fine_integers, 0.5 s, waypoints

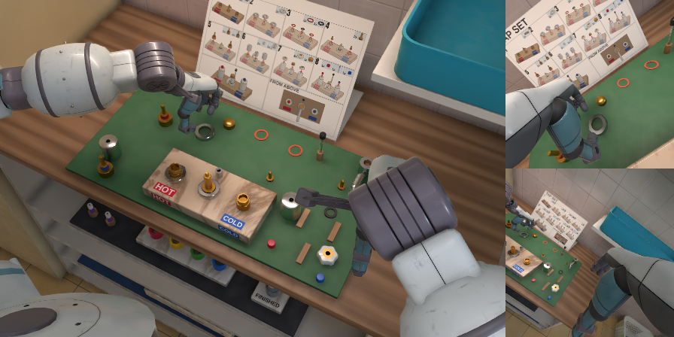R 627 -79 364, 0 0 -100, 90 44 0, 119, tips 21 -14 152, 30 130 154, 6 130 155. L 706 486 53, -11 -5 -99, -95 -28 12, 34, tips 23 -21 138, 24 -95 140, 9 -54 93. Base. Camera 237 -276 1043, 38 46 -80, 76 -65 -1
62730,-7939,36410,-16605,-26654,-28,11900,2129,-1357,15191,2994,12957,15361,575,13025,15452,70639,48596,5326,24323,-18194,-894,3373,2298,-2069,13823,2377,-9518,13982,857,-5447,9276,0,0,0

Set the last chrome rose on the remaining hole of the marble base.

62724,-7937,36411,-16605,-26654,-27,11900,2124,-1353,15192,2996,12954,15362,572,13022,15453,70731,48266,3086,24379,-18219,-992,2475,2378,-2597,13609,2443,-9094,13701,858,-5447,9082,-7,8,1
